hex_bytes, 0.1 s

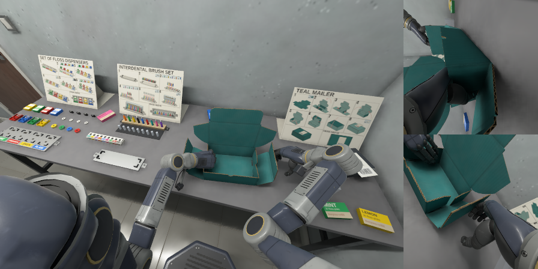R 336 573 335, 1 100 0, -38 0 92, 54, tips 15 12 124, 21 81 125, 4 82 126, -12 82 122, -26 81 111. L 29 638 413, 12 70 71, -98 0 18, 0, tips 13 -40 125, 21 -54 125, 4 -52 126, -13 -50 122, -28 -50 109. Base. Camera 661, 0 74 67, 100 0 0

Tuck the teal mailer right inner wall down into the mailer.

8448467E88027FC7196F3800800800800800800800800800800800800800800800800800800800800800FF5800800800800800800800800800800800800800800800800800800
